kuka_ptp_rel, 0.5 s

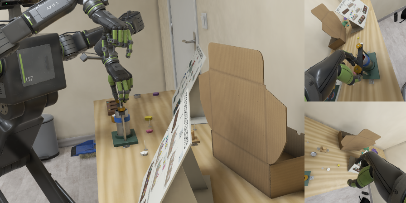R joints 108 17 -75 72 73 -91 38, 583 -58 351, -1 -11 -99, 97 22 -3, 39, tips 15 10 125, 15 83 125, 6 44 74, -10 41 66, -22 39 59. L joints 113 51 -113 135 59 -60 73, 408 121 145, 2 -2 -100, -93 37 -3, 36, tips 15 -21 124, 24 -72 125, 7 -72 125, -10 -40 66, -22 -39 60. Torso joints 390. Base. Camera 1442 -1027 525, -59 77 -25, 81 58 -10

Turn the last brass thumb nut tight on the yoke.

R: PTP_REL {A1 0.15, A2 -0.08, A3 0.04, A4 -0.11, A5 0.07, A6 -0.11, A7 -0.04}
R: GRIP(39.0)
L: PTP_REL {A1 -1.92, A2 -22.11, A3 4.55, A4 -8.02, A5 14.39, A6 -36.91, A7 58.33}
L: GRIP(36.2)
SET_torso({t1 -1.2})
